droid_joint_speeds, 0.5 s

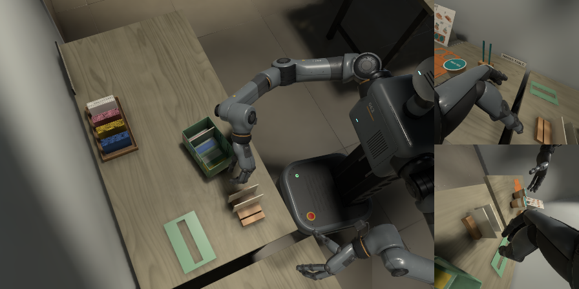R joints 62 34 -35 73 -89 72 96, 627 25 980, 47 19 -86, -35 94 1, 20, tips 17 28 123, 25 65 125, 6 65 124, -14 65 121. L joints -20 68 44 130 -114 71 -90, 477 332 1041, 54 -51 -67, -62 -78 9, 96, tips 17 13 122, 29 -106 124, 6 -107 125, -18 -107 121. Torso joints 562. Base. Camera 847 392 2158, -15 -38 -91, -97 23 6

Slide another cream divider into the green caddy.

[0.17, -0.24, -0.15, 0.04, -0.27, -0.10, 0.45, 0.79, 0.000, 0.000, 0.000, 0.000, 0.000, 0.000, 0.000, 0.000, 0.000, 0.000, 0.000, 0.000, 0.00, 0.00, 0.00, 0.00, 0.00, 0.00, 0.00, 0.00, 0.000, 0.000, 0.000, 0.000, 0.000, 0.000, 0.000, 0.000, 0.000, 0.000, 0.000, 0.000, 0.001, 0.000, 0.000, 0.000]
